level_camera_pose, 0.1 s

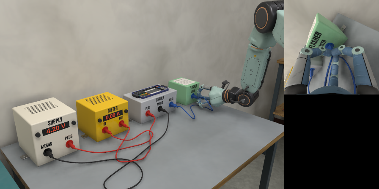R 269 473 1196, -67 29 68, 24 95 -18, 3, tips 0 -7 131, 9 3 129, 2 12 134. Base. Camera 514, 0 36 93, 100 0 0
R567618549433529568524595482003t500500500i500500500m500500500 B500500500

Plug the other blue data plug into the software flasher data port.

R568619549433530568525595482000t500499498i499502498m501491491
